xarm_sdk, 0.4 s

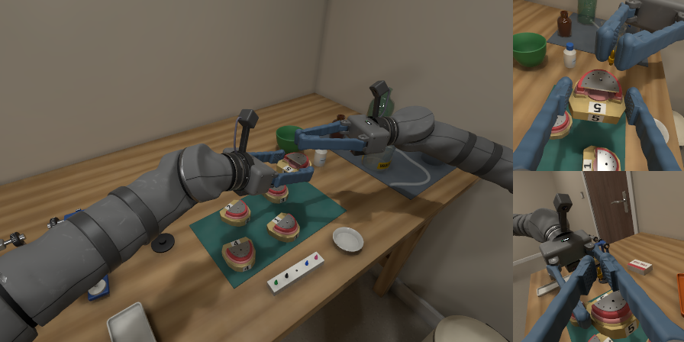R 544 35 225, 15 99 1, 99 -15 -7, 6. L 544 54 163, 35 -85 -39, -93 -37 0, 67. Camera 141 283 508, 74 -27 -62, -34 -94 0
right.set_servo_cartesian([544.3, 35.4, 224.8, -83.8, -86.0, -15.1])
right.set_gripper_position(40)
left.set_servo_cartesian([544.5, 54.2, 163.1, -179.4, -67.2, -68.5])
left.set_gripper_position(456)

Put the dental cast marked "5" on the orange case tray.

right.set_servo_cartesian([550.6, 27.9, 199.0, -4.0, -85.2, -94.0])
right.set_gripper_position(48)
left.set_servo_cartesian([544.5, 54.7, 163.5, -179.5, -67.2, -68.5])
left.set_gripper_position(389)
